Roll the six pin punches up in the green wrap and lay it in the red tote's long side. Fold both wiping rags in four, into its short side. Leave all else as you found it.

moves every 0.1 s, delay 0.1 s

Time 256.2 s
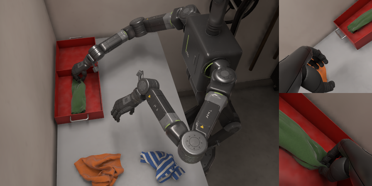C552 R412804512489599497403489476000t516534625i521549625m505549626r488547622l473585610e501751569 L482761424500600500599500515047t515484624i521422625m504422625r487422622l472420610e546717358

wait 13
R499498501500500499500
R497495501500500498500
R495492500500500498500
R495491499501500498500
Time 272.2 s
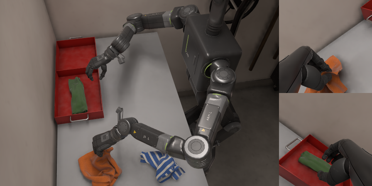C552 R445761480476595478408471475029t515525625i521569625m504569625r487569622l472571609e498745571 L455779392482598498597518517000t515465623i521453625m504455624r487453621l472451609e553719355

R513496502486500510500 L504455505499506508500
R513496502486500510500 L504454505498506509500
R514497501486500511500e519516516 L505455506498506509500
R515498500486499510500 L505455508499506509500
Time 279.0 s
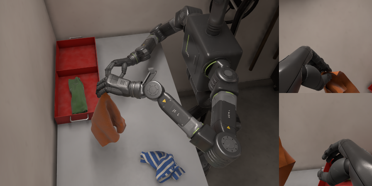C552 R467756472470541414412454509028t515525625i521569625m504569625r487568622l472570609e531772581 L462704415431571517569571484000t515465623i521452625m504455624r487453621l472451609e568706350

R486493473493487489500i500496500
R486494472493487488500t501509498i500495499m500498499r500499500
R486493473494487487500t500501500i500498500m500499500
R488493474494487488500t500499500 L501499501
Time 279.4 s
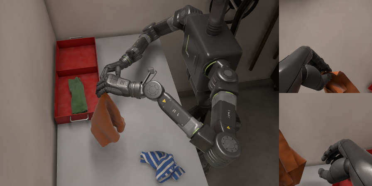C552 R462754460492535407405469496015t516533624i521563625m504564625r487565622l472567609e517765577 L462705415431571517569571484000t515465623i521452625m504455624r487453621l472451609e568706350

R488493474494487488500
R488494473494487488500
R490496473495489489500
R493499474496490491500
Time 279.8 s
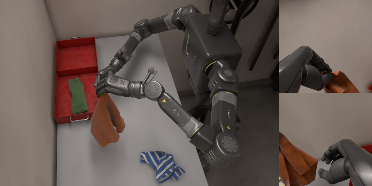C552 R458751449514527405403484481019t515530624i521564626m504564625r487565622l472567609e505755571 L462705415431571517569571484000t515465623i521452625m504455624r487453621l472451609e568706350

R497502475497492493500
R500504476498494496500
R503506476499495497500
R503505478499495497500
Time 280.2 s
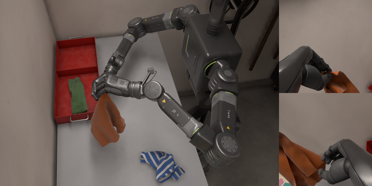C552 R457753439525522406404490472019t515530624i521564626m504564625r487565622l472567609e498749563 L462705415431571517569571484000t515465623i521452625m504455624r487453621l472451609e568706350

R501503487
R501501495
hold
hold
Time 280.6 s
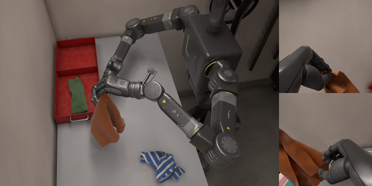C552 R458754435528521406405492470019t515530624i521564626m504564625r487565622l472567609e496747560 L462705414431571517569571484000t515465623i521452625m504455624r487453621l472451609e568706350

hold
hold
hold
hold
hold
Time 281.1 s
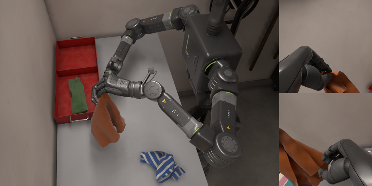C552 R458754435528521406405492470019t515530624i521564626m504564625r487565622l472567609e496747560 L462705414431571517569571484000t515465623i521452625m504455624r487453621l472451609e568706350

hold
hold
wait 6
R502500496
R504501490
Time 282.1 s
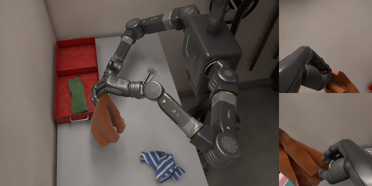C552 R458754435528521406405492470019t515530624i521564626m504564625r487565622l472567609e496747559 L462705415431571517569571484000t515465623i521452625m504455624r487453621l472451609e568706350

R505501487
R504501488
R505502489
R505502490
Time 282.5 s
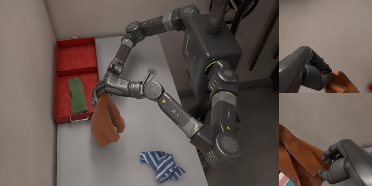C552 R459755429528521406405492470019t515530624i521564626m504564625r487565622l472567609e496751554 L462705414431571517569571484000t515465623i521452625m504455624r487453621l472451609e568706350

R505500492
R505500493
R505501493
R504501494
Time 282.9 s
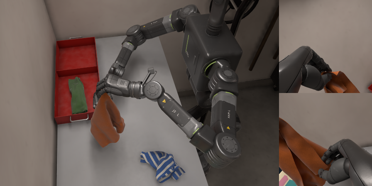C552 R461756425528521406405492470019t515530624i521564626m504564625r487565622l472567609e497753551 L462705415431571517569571484000t515465623i521452625m504455624r487453621l472451609e568706350

R503500496
R502499499e498498499
Re498497500
hold
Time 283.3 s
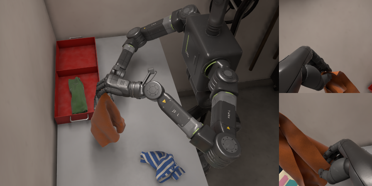C552 R462757424528521406405492470019t515530624i521564626m504564625r487565622l472567609e497753550 L462705415431571517569571484000t515465623i521452625m504455624r487453621l472451609e568706350

hold
hold
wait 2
Rt500503500i500495500m500496500r500496500l500496500
Rt500504500i500494500m500495500r500495500l500495500
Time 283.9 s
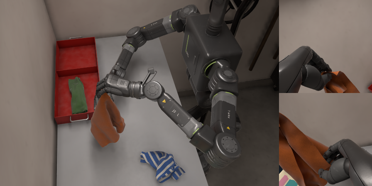C552 R462757424528521406405492470018t515530624i521563626m504563625r487564622l472566609e497753550 L462705415431571517569571484000t515465623i521452625m504455624r487453621l472451609e568706350

Rt500504500i500493500m500495500r500495500
Rt500504500i500493499m500495500r500494500l501495500
Rt500504500i500493499m500495500r500495500l501495500
Rt500504500i500494500m500495500r500494500
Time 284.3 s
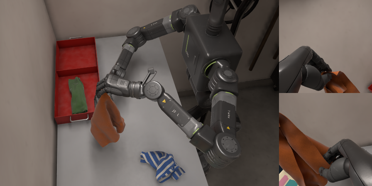C552 R462757424528521406405492470005t515535624i521554625m504556625r487557622l473560609e497753550 L462705415431571517569571484000t515465623i521452625m504455624r487453621l472451609e568706350

Rt500504500i500495500m500495500r500494500l500496500
Rt500504500i500494499m500495500r500494500l500496500
Rt500505500m500495500r500494500l500496500
Rt500506500m500494500l500496500
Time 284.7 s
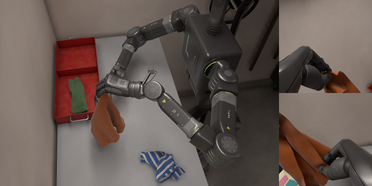C552 R462757424528521406405492470000t515537625i521551626m504550626r487550622l473555609e497753550 L462705415431571517569571484000t515465623i521452625m504455624r487453621l472451609e568706350

Rt500508500l500496500
Rt501514495i499491497m500496498l500495500
Rt503531486i498482492m501491495
Rt506546475i497475487m501486492
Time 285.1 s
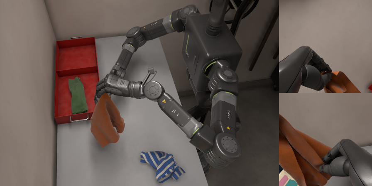C552 R462757424528521406405492470000t515539626i521550626m504549626r487547622l472549609e497753550 L462705415431571517569571484000t515465623i521452625m504455624r487453621l472451609e568706350

Rt506547474i497475487m501486492
hold
hold
hold
R502492510502503506500 L501501501
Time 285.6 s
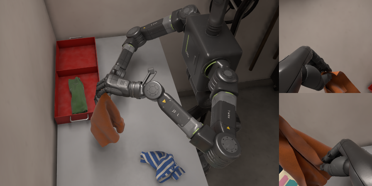C552 R462757424528521406405492470000t515542625i521550626m505549627r487547622l472549609e497753550 L462705415431571517569571484000t515465623i521452625m504455624r487453621l472451609e568706350

R503485519504507511500 L502503501501500500500
R503482525506510514500 L503505501502500500500
R502482526506510515500 L503505501
R502481525506510515500 L502506501501500501500
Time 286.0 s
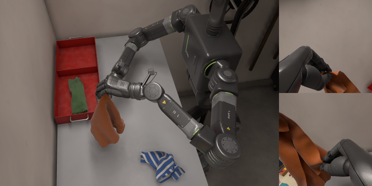C552 R462752431515531406405480478000t515543625i521550626m505549626r487547622l472549609e502760555 L462706414431570518569571485000t515465623i521452625m504455624r487453621l472451609e569707349

R502481523505510515500 L501507500501500501500
R503481522505510515500 L502508500502500500500
R504481522506509514500 L503508501502500500500
R504479523509508513500 L503509502503501501500
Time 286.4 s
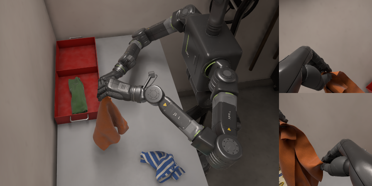C552 R462745440495540408408461489000t514543625i521550626m505549626r487547622l472549609e506763559 L463710414431570520569572487000t515465623i521452625m504455624r487453621l472451609e570709349

R504477524512507512500e489479516 L503511502503502501500
R504475523513506511500 L503512502504502501500
R504474522513505511500 L504514502504502501500
R504474522514505511500 L504515503505503501500
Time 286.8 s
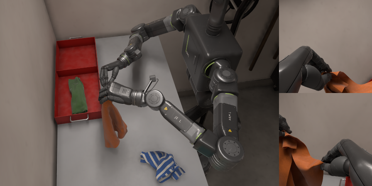C552 R463736449479552417415449490000t514543625i522550626m505549626r487547622l472549609e501754565 L464715414431568525567573489000t515465623i521452625m504455624r487453621l472451609e573712348

R504475522514506511500 L505515504505503501500
R505474520513506511500 L504515505504502501500
R505473519514506511500 L504516507504502501500
R506470517515504509500e485462502 L504519512506502500500
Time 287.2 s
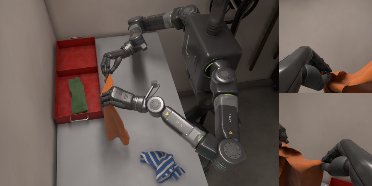C552 R464727458464562431422439486000t514544625i522550626m505549626r487547622l472549609e497743568 L465721416431565531566575491000t515464623i521452625m504455624r487453621l472451609e575716348

R506467517517503507500 L505522517508503500500
R507464515517502505500 L505524523510503500500
R508464513517502504500 L504525526510503499500
R508463511517502504500 L504526529510503499500e487523506
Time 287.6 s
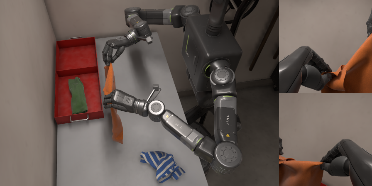C552 R466714464455572448427436475000t514544625i522550626m505549627r487547622l472549609e491725567 L467730423432561541566575498000t515464623i521452625m504455624r487453621l472451609e572724349

R507466510517502504500 L504523527509502499500
R505477507511501502500 L503515518506501500500
hold
R501497502
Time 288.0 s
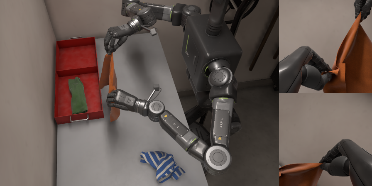C552 R468704468451579463429440464000t514545625i522551626m505550627r487547622l472549609e489714564 L469738432434557550567574504000t515464623i522452625m504455624r487453621l472451609e569731351

hold
hold
hold
hold
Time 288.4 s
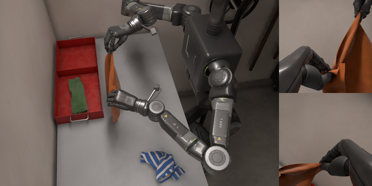C552 R468704468451579463429440464000t514545625i522551626m505550627r487547622l472549609e489713564 L469738432434556550567574504000t515464623i522452625m504455624r487453621l472451609e569730351

R501497502 Lt505466483i497521489m501508495r500499501l500499501
R501497502500500501500 L500500499499500499500t503479491i498508495m500499498r500493501l499494501
Lt500498499i499492499m500486500r500489500l500490501
R501497502500499500500 L501500498t500508502i500485500m500480502r500486500l500483500
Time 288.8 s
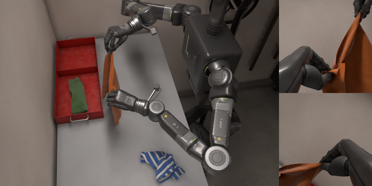C552 R468704468451579464429439464000t514545625i522551626m505550627r487547622l472549609e489713564 L468738432435557550567574504000t515462622i521450625m504452625r487449622l472448610e569730351

R501496502500499500500 L501500498500500500500t500512503i501485500m500483501r501491499
Lt500512502i501488500r500492500l501492499
L501499500t500504500i500496500m500498499r500495500l501497499
R501498501 Lm500501500
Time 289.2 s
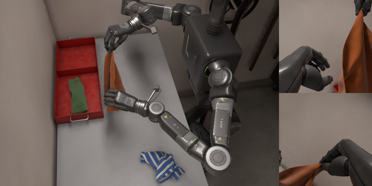C552 R468703468451579463429439463000t514545625i522551626m505550627r487547622l472549609e489713565 L469738432435557550567574504024t515472624i521433625m504433625r488437621l472433609e570730351

L502499501t500499500i500502501l500499500
L502499501
R501497502 L503500499502500499500i500501500
R502496502501499500500 L504502497504501499500
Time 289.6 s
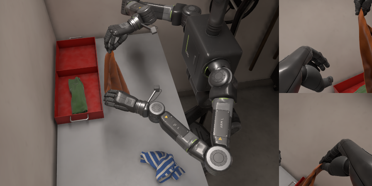C552 R468703468451579463429439463000t514545625i522551626m505550627r487547622l472549609e489713564 L469738431435557550567574504022t515472624i521435626m504435626r487434622l472432609e571730351

R503492503502499501500 L508506492508501498500
R503490503503499501500 L512511487511501496500
R504488503503499500500 L515513485513501495500
R504487503503499500500 L516513485514501496500
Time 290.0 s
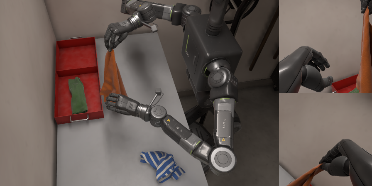C552 R469700469451580465430440461000t514545625i522551626m505550627r487547622l472549609e489710564 L472742427438553558571570512022t515472624i521435625m504435626r487434622l472432609e579732350

R504486504503499500500 L515514486514502496500
R503486504 L514516488514502495500
R503487504502499500500e501487500 L511519495515502494500
R503489504502499500500e502486501 L509522501516502493500
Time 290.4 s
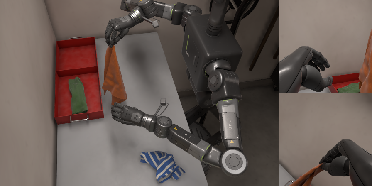C552 R470695470452581467430442458000t514545625i522551626m505550627r487547622l472549609e489705564 L478748422443545569576561523022t515472624i521435625m504435626r487434622l472432609e589738352

R503489504502499500500e502487501 L507525505516503493500
R503490503e501491500 L506523505515503493500
R502493503501500500500e500496498 L504515504510502495500
L502504502
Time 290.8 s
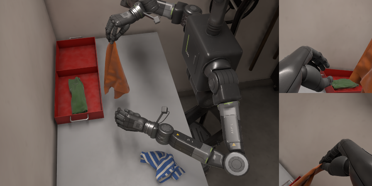C552 R471691471452582469431443456000t514545625i522551626m505550627r487547622l472549609e489702564 L481757424449534579582548532022t515472624i521435625m504435626r487434622l472432609e594752359

R501499501
hold
hold
hold
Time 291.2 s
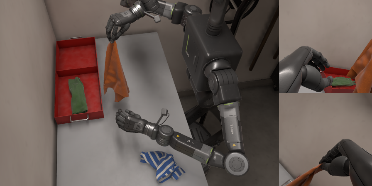C552 R471691471452582469431443456000t514545625i522551626m505550627r487547622l472549609e489702564 L481757424450534580583547532022t515472624i521435625m504435626r487434622l472432609e595752359

hold
hold
hold
hold
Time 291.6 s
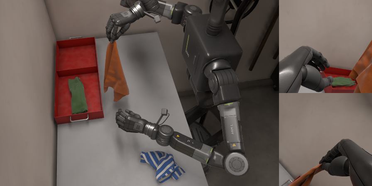C552 R471691471452582469431443456000t514545625i522551626m505550627r487547622l472549609e489702564 L481757424450534580583547532022t515472624i521435625m504435626r487434622l472432609e594752358

hold
hold
hold
hold
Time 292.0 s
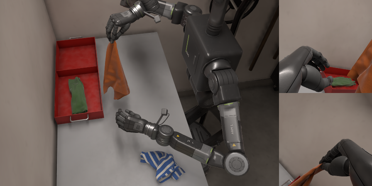C552 R471691471452582469431443456000t514545625i522551626m505550627r487547622l472549609e489702564 L481757424450534580583547532022t515472624i521435625m504435626r487434622l472432609e594752358

hold
hold
hold
hold
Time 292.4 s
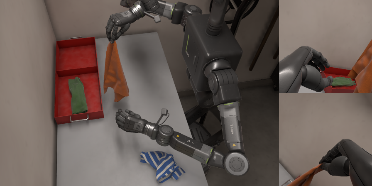C552 R471691471452582469431443456000t514545625i522551626m505550627r487547622l472549609e489702564 L481757424450534580583547532022t515472624i521435625m504435626r487434622l472432609e594752358

hold
hold
hold
hold
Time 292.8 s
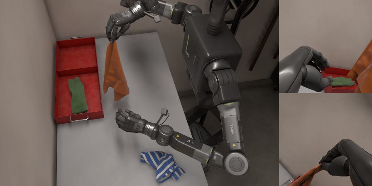C552 R471691471452582469431443456000t514545625i522551626m505550627r487547622l472549609e489702564 L481757424450534580583547532022t515472624i521435625m504435626r487434622l472432609e594752358

hold
hold
hold
hold
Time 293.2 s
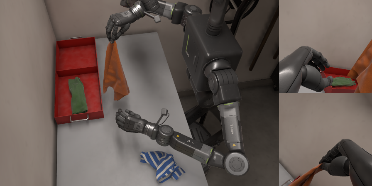C552 R471691471452582469431443456000t514545625i522551626m505550627r487547622l472549609e489702564 L481757424450534580583547532022t515472624i521435625m504435626r487434622l472432609e594752358

hold
hold
hold
hold
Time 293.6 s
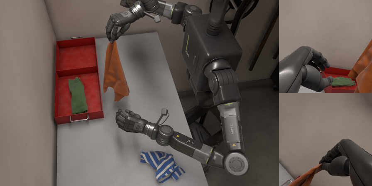C552 R471691471452582469431443456000t514545624i522551626m505550627r487547622l472549609e489702564 L481757424450534580583547532022t515472624i521435625m504435626r487434622l472432609e594752358

hold
hold
hold
hold
hold
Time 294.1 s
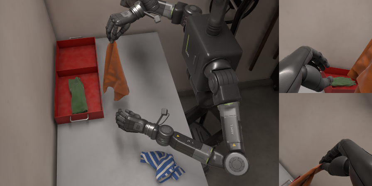C552 R471691471452582469431443456000t514545624i522551626m505550627r487547622l472549609e489702564 L481757424450534580583547532022t515472624i521435625m504435626r487434622l472432609e594752358

hold
hold
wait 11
R500499502501494500500
R499499502502487499500
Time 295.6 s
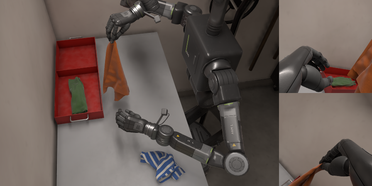C552 R472691471453582468432443454000t515545624i522551626m505550627r487547622l472549609e489702565 L481757424450534580583547532022t515472624i521435625m504435626r487434622l472432609e594752358

R498499503502484499500
R498499503502484499500
R499499502502484499500
R499499502501483499500
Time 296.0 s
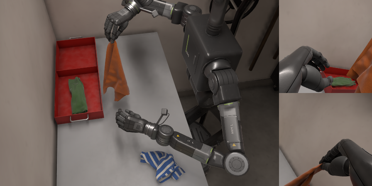C552 R471691471462584462443446438000t514545624i522551626m504550627r487547622l472549609e491706570 L481757424450534580583547532022t515472624i521435625m504435626r487434622l472432609e594752358

R499499501501484500500
R499499502502484500500
R499499501502484499500
R499499501502484499500
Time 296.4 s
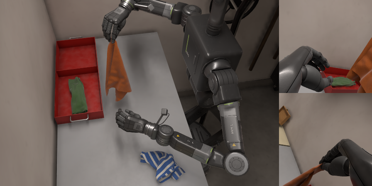C552 R471690471472586457458448425000t514545624i522551626m504550627r487547622l472549609e492710573 L481757424450534580583547532022t515472624i521435625m504435626r487434622l472432609e594752358

R499499501501483499500
R499499501501483500500
R499499501502484500500
R499499501502484499500
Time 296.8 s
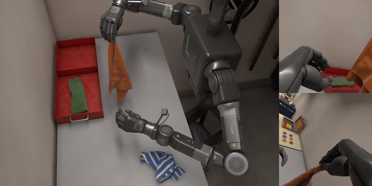C552 R471690471482587453476450417000t514545624i522551626m504550627r487547622l472549609e491713571 L481757424450534580583547532022t515472624i521435625m504435626r487434622l472432609e594752358

R499499501502484499500
R499499501502484499500
R499499501502484500500
R499499501502484500500
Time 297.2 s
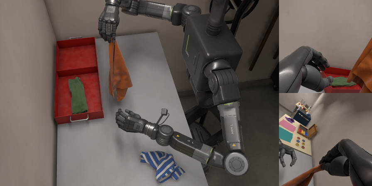C552 R471690471494588453495453412000t514545624i522551626m504550627r487547622l472549609e490714567 L481757424450534580583547532022t515472624i521435625m504435626r487434622l472432609e594752358

R499499500502484499500e496497487
R500499500502484499500
R500499501502484499500
R499499501502483500500
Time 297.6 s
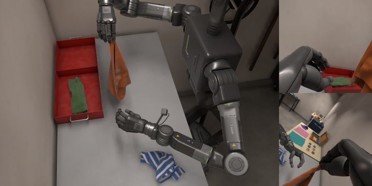C552 R471691471505590456514455412000t514545624i522551626m504550627r487547622l472549609e488713561 L481757424450534580583547532022t515472624i521435625m504435626r487434622l472432609e594752358

R499499501502484500500
R500499500502484500500
R500499500503484499500t507540476
R500498500502485499500
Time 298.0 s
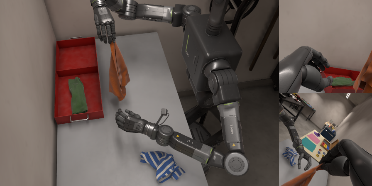C552 R470691471515591461534458416000t514545624i522551626m504550627r487547622l472549609e486710552 L481757424450534580583547532022t515472624i521435625m504435626r487434622l472432609e594752358

R501499501501490500500
hold
hold
hold
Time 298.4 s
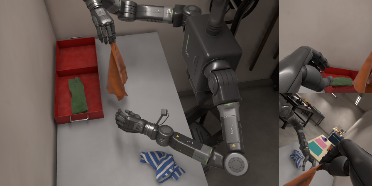C552 R470691471519591463541459419000t514545624i522551626m504550627r487547622l472549609e485709549 L481757424450534580583547532022t515472624i521435625m504435626r487434622l472432609e594752358

hold
hold
R500499502
hold
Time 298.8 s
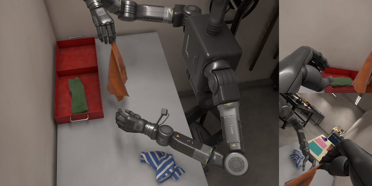C552 R470691471519591463541459419000t514545624i522551626m504550627r487547622l472549609e485709549 L481757424450534580583547532022t515472624i521435625m504435626r487434622l472432609e594752358

hold
hold
hold
hold
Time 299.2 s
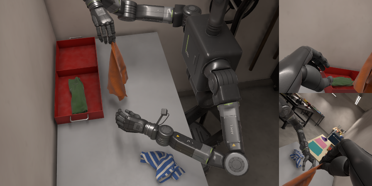C552 R470691471519591463541459419000t515545624i522551626m504550627r487547622l472549609e485709549 L481757424450534580583547532022t515472624i521435625m504435626r487434622l472432609e594752358

hold
hold
hold
hold
